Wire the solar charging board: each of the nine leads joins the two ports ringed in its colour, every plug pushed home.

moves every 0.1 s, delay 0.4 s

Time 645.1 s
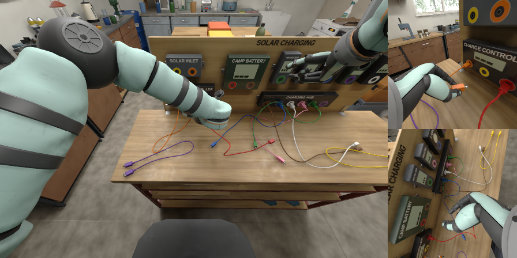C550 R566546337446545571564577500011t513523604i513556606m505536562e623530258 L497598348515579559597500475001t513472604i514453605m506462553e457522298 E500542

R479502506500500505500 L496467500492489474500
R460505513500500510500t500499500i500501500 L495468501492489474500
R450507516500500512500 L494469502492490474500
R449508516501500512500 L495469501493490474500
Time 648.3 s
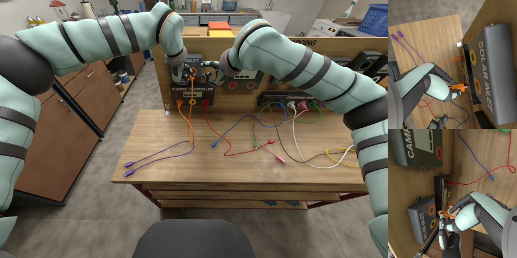C550 R506556357430512571517598500013t513521605i513557605m505536562e593548296 L495566366564553556549416523001t513472604i514453605m506462553e424527299 E500542

R497511504 L499498504
R499512501 L500498504
R500512499 L500498504
R500508499 L500498503
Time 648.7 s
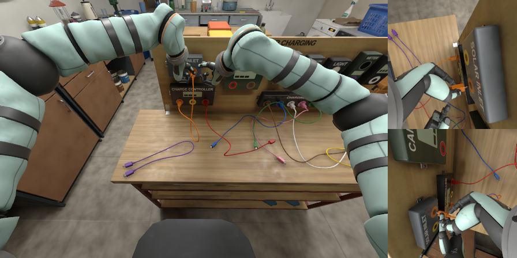C550 R504559362430513571517598500013t513521605i513557605m505536562e590551297 L496566369563551559549415520001t513472604i514453605m506462553e426527299 E500542

hold
L500499502
hold
hold
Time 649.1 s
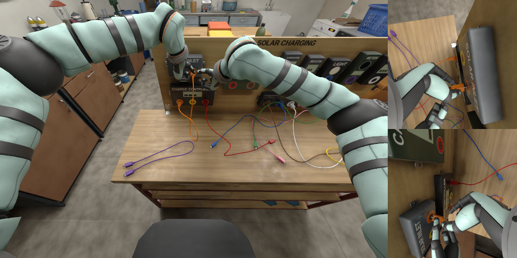C550 R503565364430512571517598500013t513521605i513557605m505536562e589554298 L496566371563551558549415520001t512471604i514453605m506462553e427528300 E500542

hold
hold
hold
R500499500
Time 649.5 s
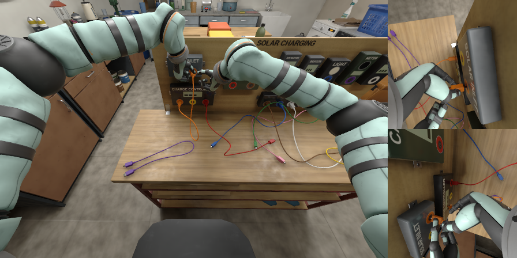C550 R503565364430512571517598500013t513521605i513557605m505536562e589555298 L496566372563551558549415520001t512471604i513453605m506462553e428528301 E500542

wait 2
R493501503t500503500i500498500
R487502505t500505500i500496500
R485502506t500505500
R486502506t500505500i500496500
R492501503t500504500i500496500 L500498501
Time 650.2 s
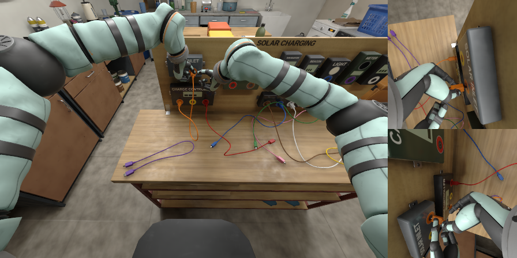C550 R503565364430512571517598500013t513521605i513557605m505536562e589555298 L496566372563551558549415520001t512471604i513453605m506462553e428528301 E500542

Rt500504500i500496500
Rt500504500i500496500 Lt506476489
Rt500505500i501496500
R500499500t500505500i501496500
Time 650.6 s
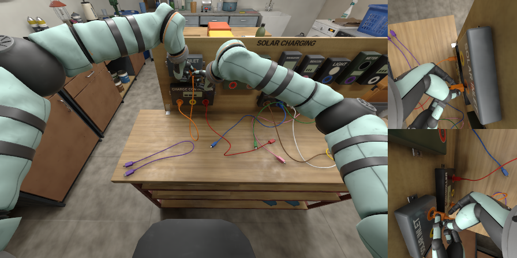C550 R497567367430512571517598500006t513526605i513554605m505536562e583556301 L496566372563551558549415520001t512471604i513453605m506462553e428528301 E500542

Rt500500499i501495500
R499498502t500499499 L500498502
R499498504t501508498i501495498m500500499
R500497505t502515495i502490495m500500498 L500498503
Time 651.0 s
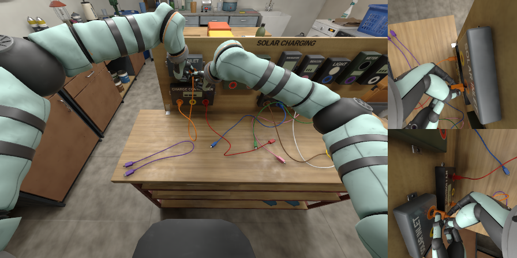C550 R497567367430512571517598500000t513531605i514548605m505536562e583556301 L496566372563551558549415520001t512471604i513452605m506462553e428528301 E500542

R501497506t502520493i502486493m500500497 L501498503
R501498507i502485493 L501498503
R500498509t503516494m500500497 L500498503
R500498511 L500498504
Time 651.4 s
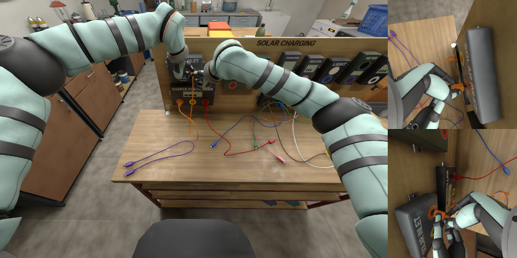C550 R497566368430512571517598500000t512531605i514546605m505536562e582555301 L496566372563551559549415520001t513471604i513452605m506462553e428528301 E500542

R500498512m500500497
hold
hold
Rm500500497 L500498501
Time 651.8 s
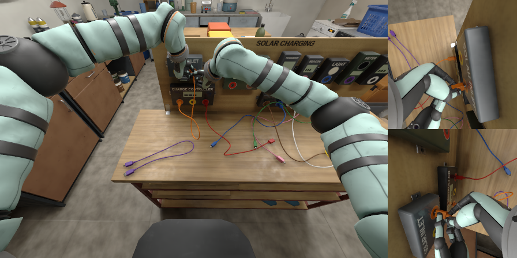C550 R497566369430513570517598500000t510534604i514546605m506536559e581555302 L496566373563551559549415520001t514471604i513452605m506462553e429528302 E500542

hold
Lt502477489
hold
Rm500501499
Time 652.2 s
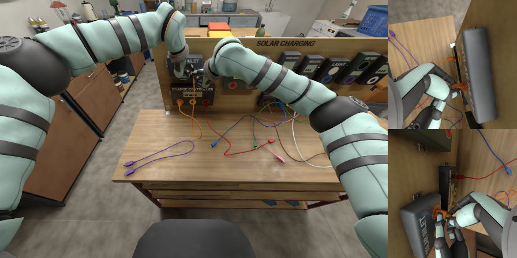C550 R497566371430513570517598499000t510534604i514546605m506536557e581555303 L496566374563551559549415520001t514470604i513452605m506462553e430528302 E500542

hold
hold
hold
hold
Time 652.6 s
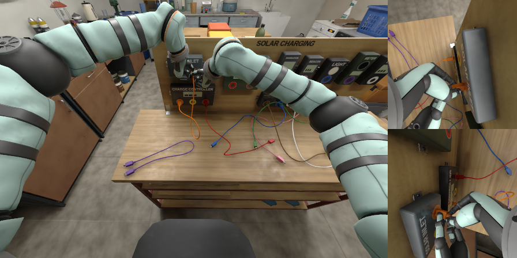C550 R496566371430513570517598499000t510534604i514546605m506537554e581555303 L496566374563550559549415520000t514470603i513452605m506462553e430528302 E500542

hold
hold
R501499503t504514495i503486495 L500499500t501485494i503518492
R501500498t503507497i501493497m500500502 L500500499t500496499i501504499
R501500498t502495500i499503500m500500504 Lt500501500i499499500
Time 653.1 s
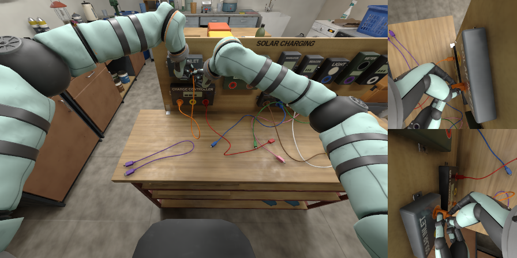C550 R496566371430513570517598499000t510534604i514546605m506538553e581555303 L496565374563550559549415520000t514470603i513452605m506462553e430528302 E500542

R503497499t501489500i497509500m500498507 L498497498t500502500i497499500
R511493496t502488501i499510501m500498505 L493491493i499498500
R520489492t502489501i499509501m500499504 L488485486t501502500i499498500
R525484479t501495500 L483477477t500504500i499495499m500500502
R527481465500501499500t500499500i500501500m500500502 L479473469t499504501m500501505
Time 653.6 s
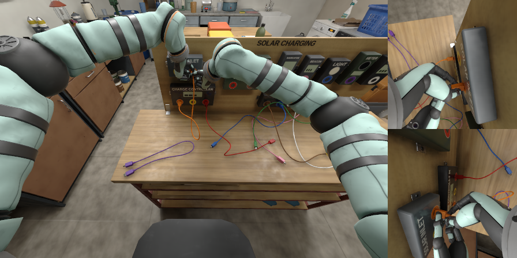C550 R496566369430513571517598499000t511532604i514548605m506537556e582555301 L496566373563550559549415520003t513471604i514450606m506462553e429528300 E500542

R532486461497505496500t500501500i500499500m500501501 L475473466501500500500i499497499m500501504
R537494463493509493500m499501501 L470477467501500501500t499502501m500501506
R539504468489513490500t500501500 L462484472503500503500
R541511473487516488500 L456490478504500504500m499500504
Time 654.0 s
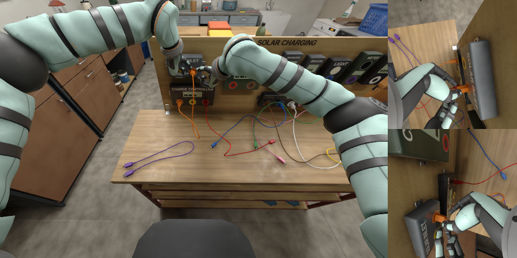C550 R504563364431512571517599500012t513521605i513557606m506536561e589553297 L491560368563550559549415520006t514473604i513447606m506462553e422524297 E500542

R542514475486517488500 L453494481505500505500
R542514475486518487500 L452496481505500505500
R543514474486518486500 L452496480505500505500m500500501
R543514474486518487500 L452495481506500506500
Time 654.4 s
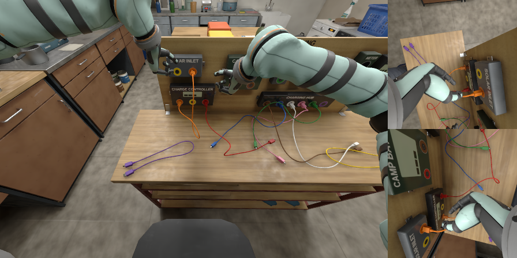C550 R522562349445528579527595486012t513522604i513556606m505537562e604541289 L476550354562549562551415516010t513477605i512444605m506464560e401517286 E500542

R543514475485518487500 L452495481506500506500
R543515476485518487500 L453495481506500505500
R543515476486518487500 L455495482505500505500
R543515476486518486500 L459495484504500504500
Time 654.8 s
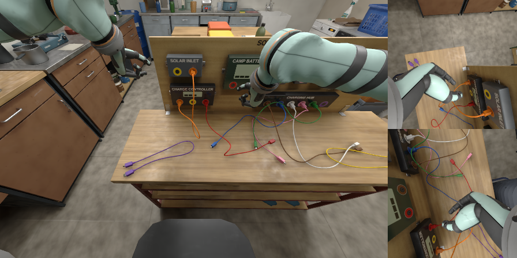C550 R542569338474551582537583459011t513522604i513556606m505537562e609533282 L455548346559547566557418508010t513477605i512444605m505464561e386518271 E500542

R543516476486519486500 L475497490503500503500
R543516476486519487500
R545516477486518487500
R545517478486518487500
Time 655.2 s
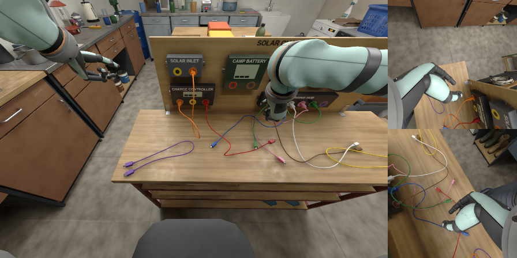C550 R560576329501568574537568437011t513522604i513556606m505537562e612529278 L437546339556546569562422502010t513477605i512444605m505464562e377520258 E500542

R544517477486518487500
R543516476486518487500 L500498498
R543516476486518487500e500501500
R544517477486518486500e498498502
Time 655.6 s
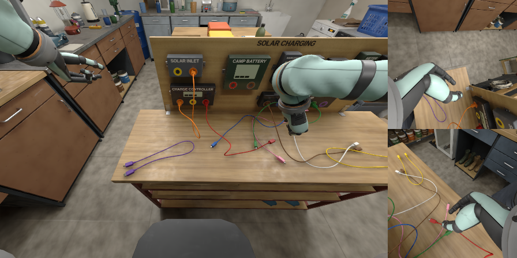C550 R582585317537578551527544414011t513522604i513556606m505537562e614527274 L431546337554545571564423500010t513477605i512444605m505464562e374521252 E500542

R545517477487518486500
R544517478487518487500
R540515480488516488500
R533512482490513490500
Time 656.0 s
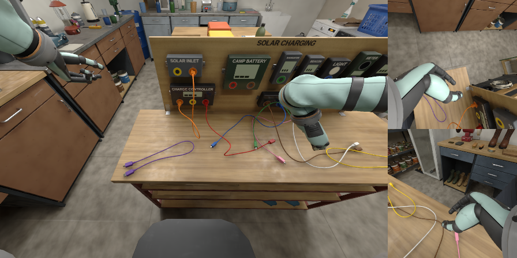C550 R602592307561576522509521403011t513522604i513556606m505537562e615527272 L431546337554545571564423500010t513477605i512444605m505464562e374521252 E500542

R519506489494507494500
R506501496
hold
hold
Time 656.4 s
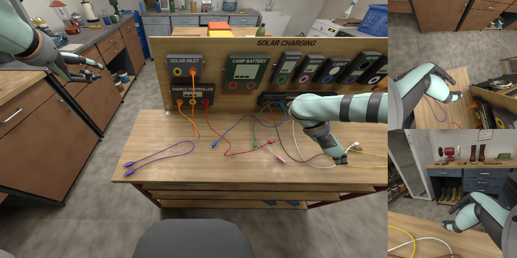C550 R618599298575566494488504401011t513522604i513556606m505537562e615529273 L431546337554545571564423500010t513477605i512444605m505464562e374521252 E500542

hold
hold
hold
hold
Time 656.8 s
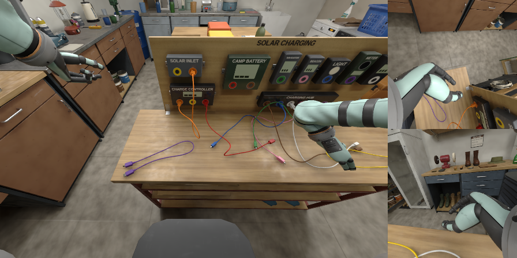C550 R624601295578561486482500402011t513522604i513556606m505537562e615531274 L431546337554545571564423500010t513477605i512444605m505464562e374521252 E500542

L500499499
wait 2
L500498499 B500499500
B500493500
B500482500
L504498499500500500500 B500468501
B500457501
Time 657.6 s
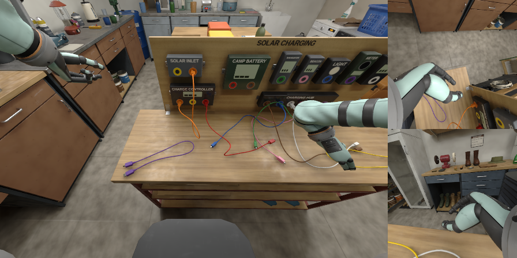C550 R623601295578561486482500402011t513522604i513556606m505537562e615531274 L431546337554545571564423500010t513477605i512444605m505464562e374521252 E500542

R508503499500501501500 B499448501
R504501499 B499441500
B500438501
B500439501
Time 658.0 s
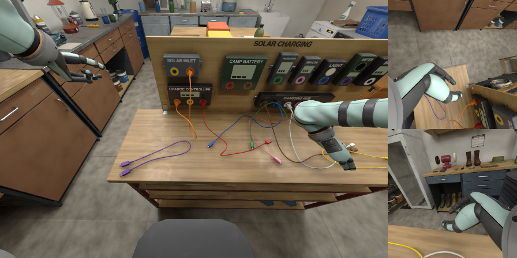C550 R625600295578561486482500402011t513522604i513556606m505537562e621531274 L432547337555545570564423500010t513477605i512444605m505464562e380521253 E500542

B500442501
B500447500
B500456500
B499467500
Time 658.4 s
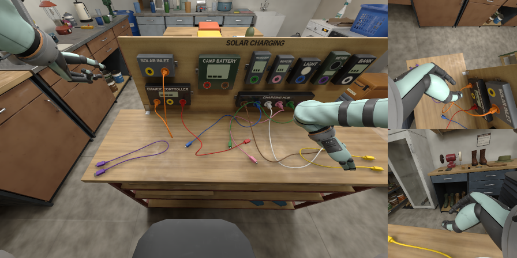C550 R623601296577561485481500402011t513522604i513556606m505537562e618531274 L431546337554545571564423500010t513477605i512444605m505464562e377521253 E500542

B500480501
B500492501
hold
hold
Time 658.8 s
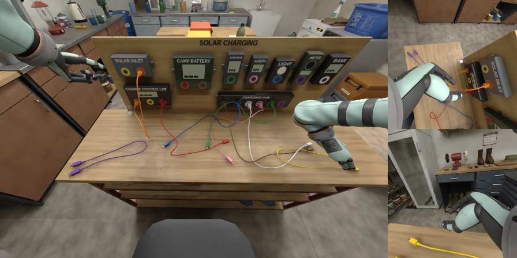C550 R623601295577562485481500402011t513522604i513556606m505537562e615531274 L430546337554546571564424500010t513477605i512444605m505464562e374521252 E500542

hold
hold
hold
hold
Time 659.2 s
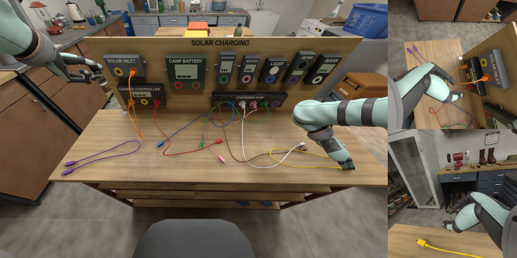C550 R623601296578561485481500402011t513522604i513556606m505537562e614531275 L430546337554545571564423500010t513477605i512444605m505464562e373521252 E500542

hold
hold
R510511507
R522523515
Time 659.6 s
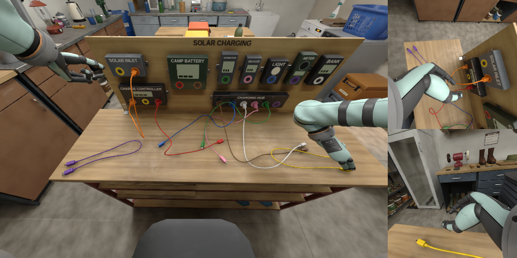C550 R623601295578561485481500402011t513522604i513556606m505537562e615531274 L431546337554545571564423500010t513477605i512444605m505464562e374521252 E500542

R523524515
R518518512
R510511507501500500500
R505505502
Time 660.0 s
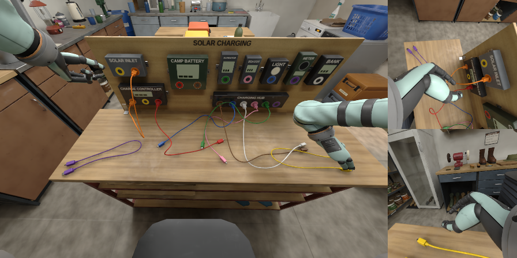C550 R625603297578561485481500402011t513522604i513556606m505537562e616533275 L431546337555545571564423500010t513477605i512444605m505464562e375521253 E500542

hold
hold
hold
R500499500
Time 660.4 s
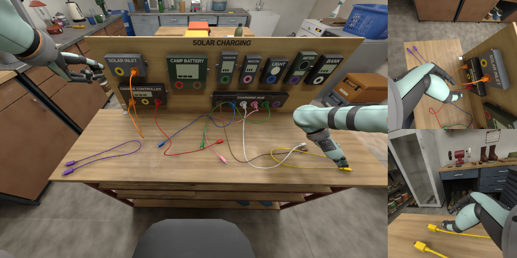C550 R633612302577561484480500402011t513522604i513556606m505537562e614541278 L431546337554545571564423500010t513477605i512444605m505464562e374521252 E500542

hold
R502500499
R514509496
R527519494
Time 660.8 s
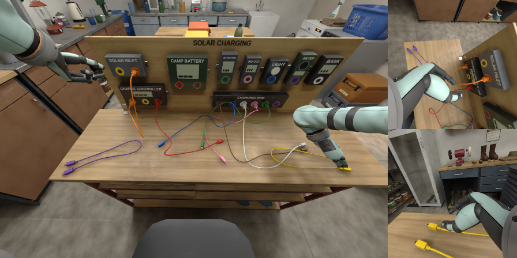C550 R633612303577561485481500402011t513522604i513556606m505537562e615542278 L431546337554545571564423500010t513477605i512444605m505464562e374521252 E500542

R528521494500499500500
R522519495
R514516497
R508513498
